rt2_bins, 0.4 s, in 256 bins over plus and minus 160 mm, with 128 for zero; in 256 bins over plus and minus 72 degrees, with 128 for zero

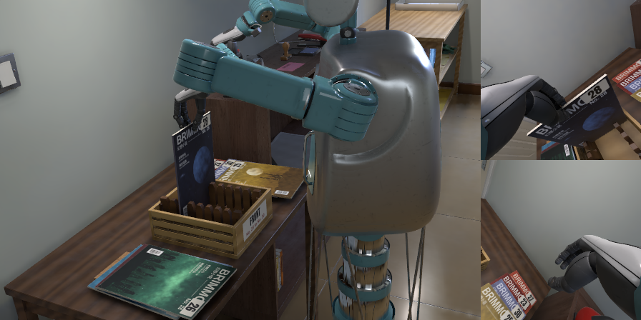R 441 -377 392, 17 0 -98, 98 0 17, 30, tips 15 24 125, 21 69 126, 4 69 126. L 465 -74 315, 6 -3 -100, -97 23 -7, 1, tips 14 -40 124, 21 -55 124, 4 -56 126. Base. Camera 61 1285 842, 18 -89 -41, -98 -17 -6

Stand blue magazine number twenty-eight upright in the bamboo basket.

0 128 128 128 128 128 128 174 128 128 128 128 128 128 128 128 128 129 132 127 126 129 128 255 129 129 128 128 128 128 128 128 128 128 128 128
